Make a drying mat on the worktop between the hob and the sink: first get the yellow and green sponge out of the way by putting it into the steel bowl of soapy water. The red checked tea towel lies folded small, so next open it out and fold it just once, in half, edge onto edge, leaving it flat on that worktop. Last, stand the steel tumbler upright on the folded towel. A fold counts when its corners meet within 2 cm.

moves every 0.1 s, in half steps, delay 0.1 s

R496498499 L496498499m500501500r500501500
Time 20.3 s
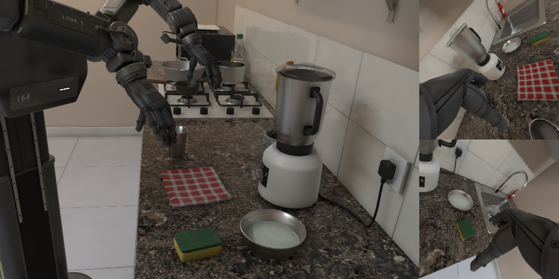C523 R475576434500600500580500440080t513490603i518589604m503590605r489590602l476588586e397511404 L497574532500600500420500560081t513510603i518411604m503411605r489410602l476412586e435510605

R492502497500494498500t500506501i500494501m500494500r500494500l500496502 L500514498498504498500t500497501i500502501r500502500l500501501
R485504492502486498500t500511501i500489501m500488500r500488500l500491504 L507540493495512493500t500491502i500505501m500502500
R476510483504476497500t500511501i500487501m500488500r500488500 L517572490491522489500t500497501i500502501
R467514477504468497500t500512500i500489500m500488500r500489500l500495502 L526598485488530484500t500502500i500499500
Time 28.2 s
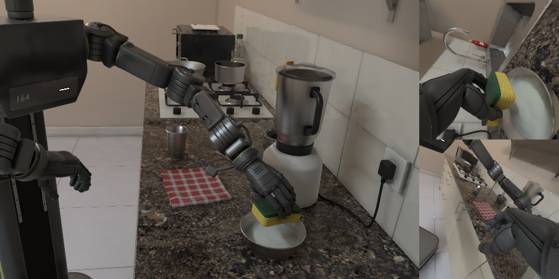C523 R435596406498596528562479576029t512518604i518561605m503560605r490561602l477563591e351548379 L544617428553585502464521591047t513491605i518432605m504432606r489439602l476437592e485573518

Lt500490498i500506499m500503499
Lt500493499i500505500r500501500l501502500
Lt500496500i500504500
Lt500496500i500503500m500502500
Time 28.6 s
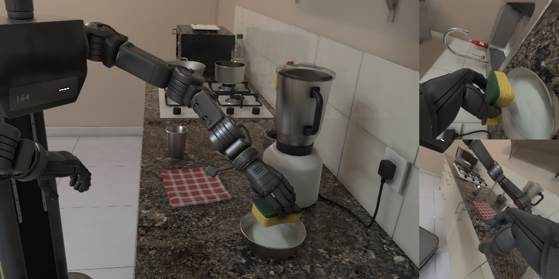C523 R435596406498596528562479576029t512518604i518561605m503560605r490561602l477563591e351548379 L544617428553585502464521591041t513487604i518434605m504433605r489439602l477437592e485573518

L496498503t500496500
Lt500496500i500503500
Li500503500m500502500
Li500503500
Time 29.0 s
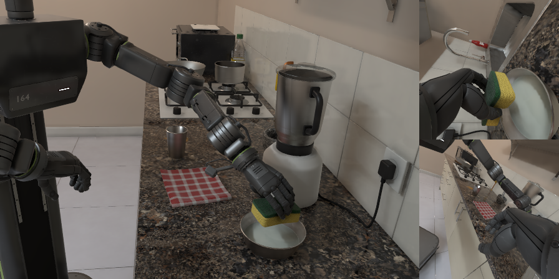C523 R435596406498596528562479576029t512518604i518561605m503560605r490561602l477563591e351548379 L544617428553585502464521591044t513490605i518433606m504433605r489439602l477438592e485573518

Lt500495500
L500502502
L500520502
L498540502i500503500
L498558502t500493499i500504499
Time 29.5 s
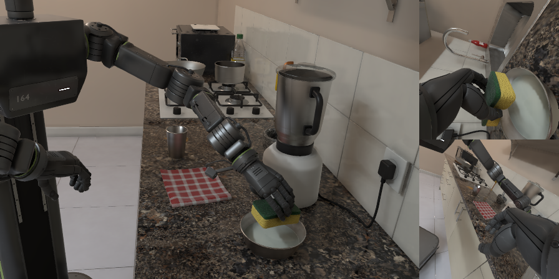C523 R435596406498596528562479576029t512518604i518561605m503560605r490561602l477563591e351548379 L544618428553585502464521591046t512491605i518432606m504433606r489439602l477438592e485573518

L499566504t500489499i500506499m500504499
L497562504t501488499
L497548504t500491500i500505500m500503500
L497530504t500493500i500504500m500502500
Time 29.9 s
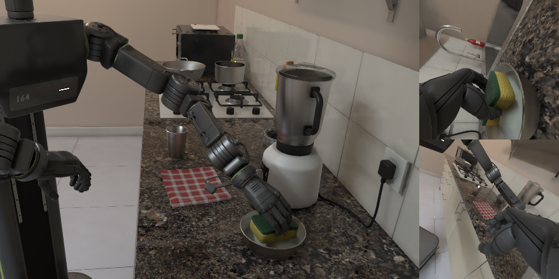C523 R435596406498596528562479576029t512518604i518561605m503560605r490561602l477563591e351548379 L544629428553585502464521591043t513489605i518433605m504434605r489439602l477438592e482578515

Lt500495500i500503500
hold
Lt500495500
Li500503500m500502500
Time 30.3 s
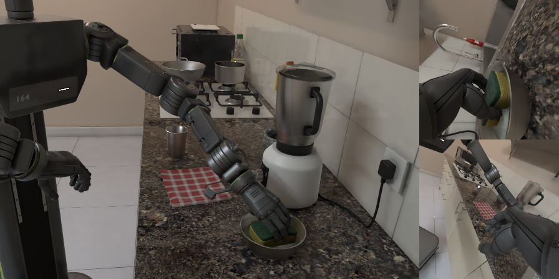C523 R435596406498596528562479576029t512518604i518561605m503560605r490561602l477563591e351548379 L544632428553585502464521591045t513490605i518433605m504433606r489439602l477438592e481580514

L498498502t500495500
Lt500497500i500501500m500500499r500499500l500498500
Lt500503500i500495500m500494500r500490501l500493500
Lt500510500i500488500m500487500r500485501l499482498
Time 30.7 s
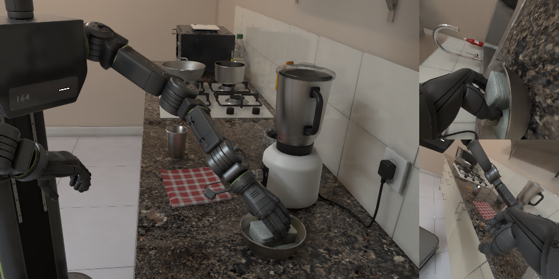C523 R435596406498596528562479576029t512518604i518561605m503560605r490561602l477563591e351548379 L544632428553585502464521591048t512492605i518431606m504432605r489438603l477437592e481580514

Lt500511500i500488500m500487500r500482500l499481497
Lt500509499i500491499m500490499r500487499l500488497
Lt500503499i500496499m500496499
R501502508496496497500 L497484504i500499500r500497499
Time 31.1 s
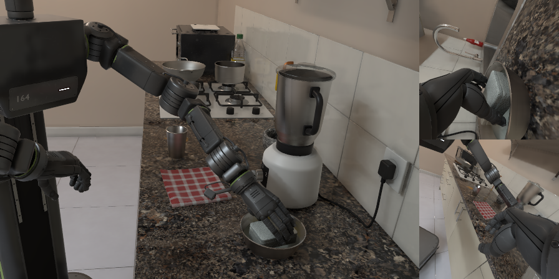C523 R435596406498596528562479576029t512518604i518561605m503560605r490561602l477563591e351548379 L544632428553585502464521591075t512504605i518417605m503417605r489419603l476417589e481580514

R506506517493490493500 L494458503m500501500e515478510
R510510530485484488500 L487430510500500502500
R515514542480478485500 L475408523499500504500
R518516551476474483500 L459418547501500510500
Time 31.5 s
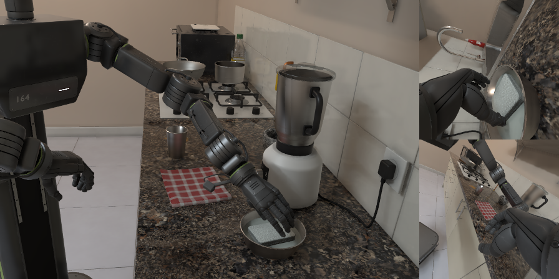C523 R437597408500597523556480580029t512518604i518561605m503560605r490561602l477563591e352548379 L543625428553585502464521591074t512504604i518417606m503417605r489417602l477417589e483577516

R519518553474472480500 L441448577500502518500
R521520553473470478500 L430484600501502526500
R521520555473470478500 L425508613500502528500e512496621
R519522555473468478500 L424518615500502530500e504494620
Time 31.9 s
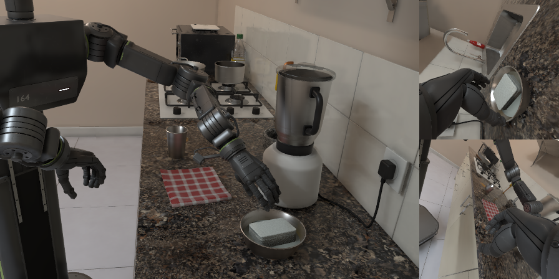C523 R440600416509599509540488591029t512518604i518561605m503560605r490561602l477563591e357548379 L533617440545589501462518591074t512504604i518417606m503417605r489417602l477417589e488574532

R519522553473470478500e542492504 L422522617500502530500e497492617
R519522553473470478500 L422522615500502530500e489490614
R517520553473470478500 L420522615500502530500e483486613
R517522553474470480500 L422522615500502530500e477480610
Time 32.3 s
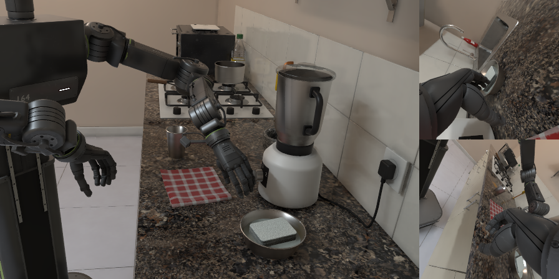C523 R444604424520598496523499597029t512518604i518561605m503560605r490561602l477563591e363547380 L521621459530595500461512591074t512504604i518417606m503417605r489417602l477417589e488573552

R518522551474470480500 L422524617502502531500
R516520547476472481500 L422524615502500531500
R513516540478476483500 L423524613500500530500
R508512529483482488500 L428520603500502528500
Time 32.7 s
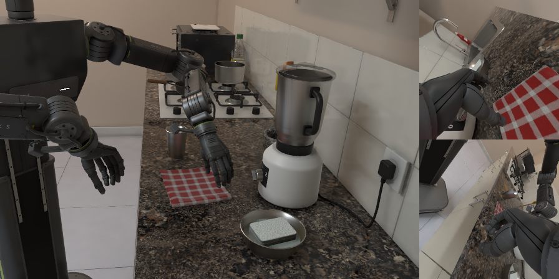C523 R448608431531594487508510599029t512518604i518561605m503560605r490561602l477563591e370546381 L509624475516599500460506592074t512504604i518417606m503417605r489417602l477417589e483569570

L438518591501502524500
L453512566500502518500
L471508538500500512500
hold
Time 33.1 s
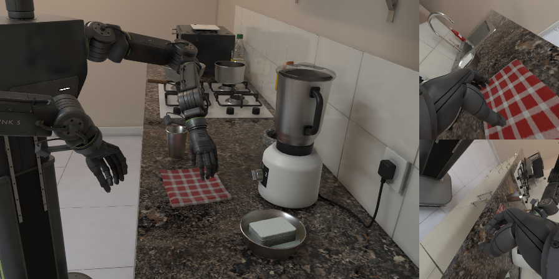C523 R449609435537591483501518598029t512518604i518561605m503560605r490561602l477563591e374546382 L498627492502600500461501592074t512504604i518417606m503417605r489417602l477417589e477563584

hold
hold
hold
hold
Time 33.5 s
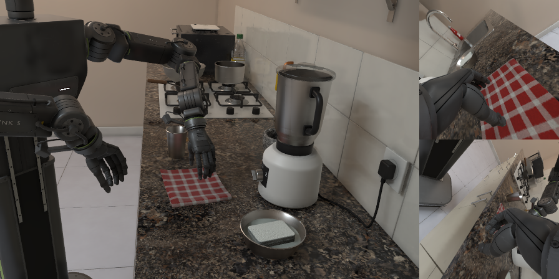C523 R449609435537591483501517598029t512518604i518561605m503560605r490561602l477563591e374546382 L497628493500600500461500592074t512504604i518417606m503417605r489417602l477417589e476563585

hold
R496498499
L498498498
hold
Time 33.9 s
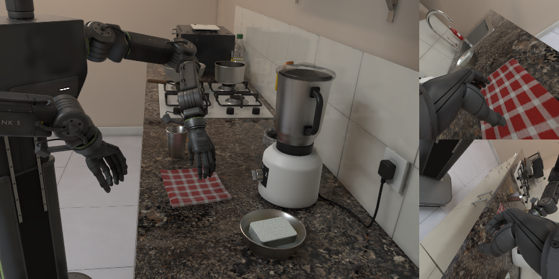C523 R449609435537591483501517598029t512518604i518561605m503560605r490561602l477563591e374546382 L497628493500600500461500592074t512504604i518417606m503417605r489417602l477417589e476562585

R496498499
hold
hold
hold
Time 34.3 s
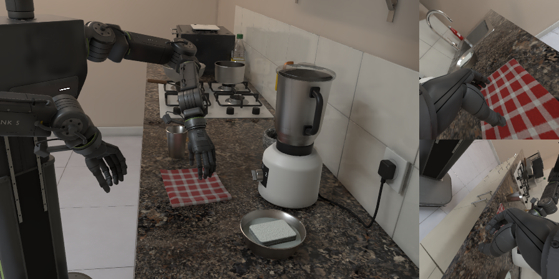C523 R449609434537591483501517598029t512518604i518561605m503560605r490561602l477563591e374546382 L497628493500600500461500592074t512504604i518417606m503417605r489417602l477417589e476563585

hold
hold
hold
hold
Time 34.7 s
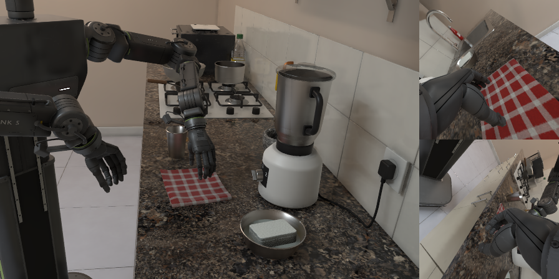C523 R449609434537591483501517598029t512518604i518561605m503560605r490561602l477563591e373546382 L497628493500600500461500592074t512504604i518417606m503417605r489417602l477417589e476563585

hold
hold
hold
hold
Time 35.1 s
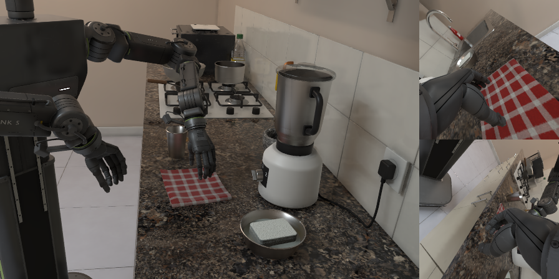C523 R449609434537591483501517598029t512518604i518561605m503560605r490561602l477563591e373546382 L497628493500600500461500592074t512504604i518417606m503417605r489417602l477417589e476563585

hold
hold
hold
hold
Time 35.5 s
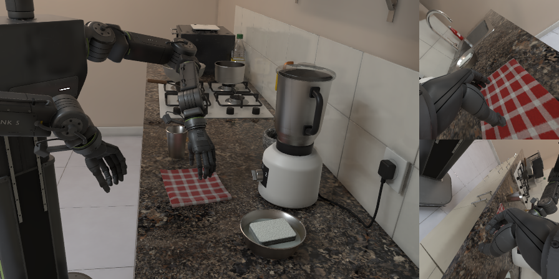C523 R449609434537591483501517598029t512518604i518561605m503560605r490561602l477563591e374546382 L497628493500600500461500592074t512504604i518417606m503417605r489417602l477417589e476563585

hold
hold
hold
hold
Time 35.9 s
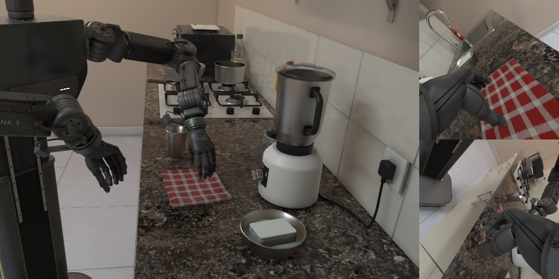C523 R449609434537591483501517598029t512518604i518561605m503560605r490561602l477563591e374546382 L497628493500600500461500592074t512504604i518417606m503417605r489417602l477417589e476563585

hold
hold
hold
hold
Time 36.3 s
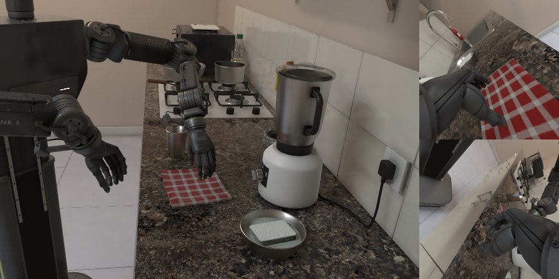C523 R449609434537591483501517598029t512518604i518561605m503560605r490561602l477563591e374546382 L497628493500600500461500592074t512504604i518417606m503417605r489417602l477417589e476563585

hold
hold
hold
hold
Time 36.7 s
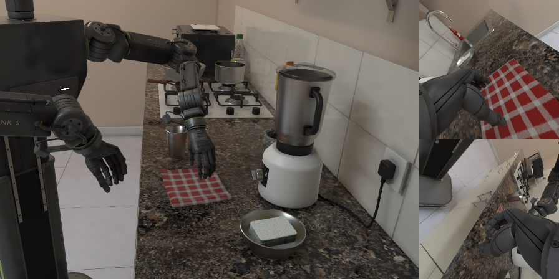C523 R449609434537591483501517598029t512518604i518561605m503560605r490561602l477563591e374546382 L497628493500600500461500592074t512504604i518417606m503417605r489417602l477417589e476563585

hold
hold
hold
hold
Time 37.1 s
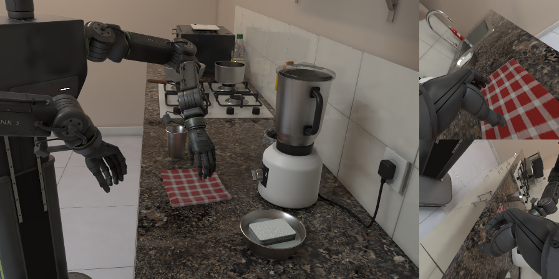C523 R449609434537591483501517598029t512518604i518561605m503560605r490561602l477563591e374546382 L497628493500600500461500592074t512504604i518417606m503417605r489417602l477417589e476563585

hold
hold
L496516499
L496532499500502500500
